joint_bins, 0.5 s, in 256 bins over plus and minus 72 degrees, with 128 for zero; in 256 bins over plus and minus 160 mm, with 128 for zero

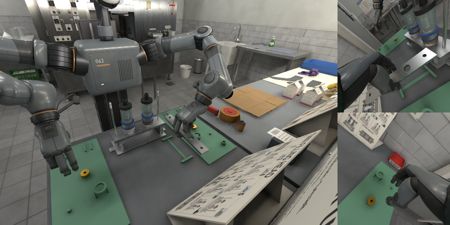R joints 111 110 -118 129 -109 46 -132, 467 -276 130, 1 0 -100, 100 0 1, 42, tips 16 18 123, 26 76 125, 6 76 124, -13 40 67. L joints 98 69 -112 91 -29 52 98, 539 119 131, -1 1 -100, 3 100 1, 30, tips 16 -23 124, 26 -70 125, 6 -70 125, -14 -43 56. Torso joints 585. Base. Camera 891 -209 527, -68 49 -55, 56 83 4

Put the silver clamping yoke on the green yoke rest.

128 128 128 128 128 128 128 111 128 128 128 128 128 128 128 128 128 128 128 128 123 127 128 128 128 122 126 41 128 128 128 128 128 128 128 128 128 128 128 128 128 128 128 128
